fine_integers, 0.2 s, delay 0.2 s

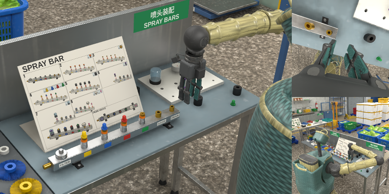R 545 -134 111, 1 0 -100, -14 -99 -1, 36. Base. Camera -344 1092 1050, 56 -63 -54, -72 -69 4
54462,-13379,11055,-31294,2152,-128,3610,0,0,0

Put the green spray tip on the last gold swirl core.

51805,-23167,8649,-31362,2179,-83,3610,-3,0,-3
